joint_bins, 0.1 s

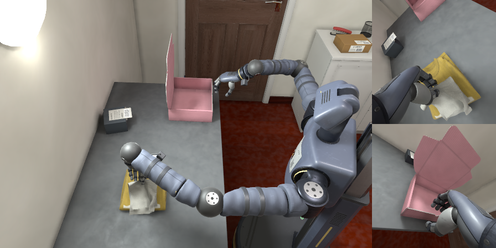R joints 92 71 -71 122 65 -77 52, 524 -287 965, 17 0 -98, 98 1 17, 39, tips 15 20 124, 21 74 125, 4 74 125, -13 75 122, -28 76 109. L joints 93 31 -74 42 93 -93 -54, 665 306 899, -14 30 -94, -38 86 33, 0, tips 16 -42 123, 22 -55 126, 4 -53 125, -13 -48 122, -28 -50 110. Torso joints 533. Base. Camera 255 853 1879, 27 -66 -70, -92 -39 1

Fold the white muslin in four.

128 128 128 128 128 128 128 104 128 128 128 128 128 128 128 128 128 128 128 128 128 128 128 127 125 127 125 127 129 128 0 128 128 128 128 128 128 128 128 128 128 128 128 128 128 128 128 128 128 128
